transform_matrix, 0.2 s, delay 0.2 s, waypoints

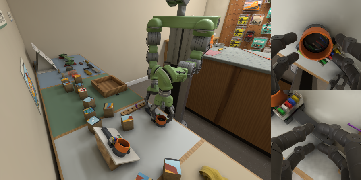R 571 103 909, 67 24 -71, 33 -94 0, 4, tips 18 -10 146, 18 10 147, -18 10 146, -18 -10 147. L 635 213 934, 0 0 -100, 40 -92 0, 57, tips 19 37 146, 18 -37 146, -18 -37 146, -18 37 147. Base. Camera 1165 448 1430, -68 -54 -50, -62 79 0
right matrix: 0.668 0.332 0.666 0.571 0.235 -0.943 0.235 0.103 0.706 -0.001 -0.708 0.909; gripper: 0.004; thumb: 0.018 -0.010 0.146; index: 0.018 0.010 0.147; middle: -0.018 0.010 0.146; ring: -0.018 -0.010 0.147
left matrix: 0.916 0.401 0.002 0.635 0.401 -0.916 0.002 0.213 0.002 -0.001 -1.000 0.934; gripper: 0.057; thumb: 0.019 0.037 0.146; index: 0.018 -0.037 0.146; middle: -0.018 -0.037 0.146; ring: -0.018 0.037 0.147
base: 0.000 0.000 0.000

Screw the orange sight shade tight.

right matrix: 0.669 0.331 0.665 0.571 0.234 -0.944 0.234 0.103 0.705 -0.001 -0.709 0.909; middle: -0.018 0.010 0.147
left matrix: 0.614 0.790 0.000 0.635 0.790 -0.614 0.002 0.213 0.001 -0.001 -1.000 0.935; middle: -0.018 -0.038 0.147
base: 0.000 0.001 0.000
